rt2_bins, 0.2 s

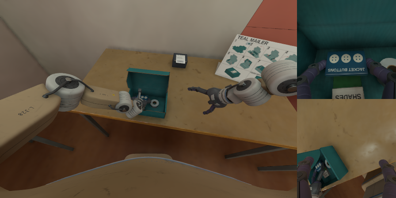R 398 -257 172, 44 25 -86, -67 -54 -50, 126, tips 0 -75 146, 0 75 146. L 511 43 29, 73 -12 -67, -16 -99 0, 74, tips 0 45 146, 0 -46 147. Base. Head 0 55. Camera 91 -2 632, 57 0 -82, 0 -100 0

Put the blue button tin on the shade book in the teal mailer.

0 128 128 135 137 131 124 0 128 133 128 128 123 128 128 128 128 128 128 128 135 128 131 129 128 124 129 128 128 128 128 128
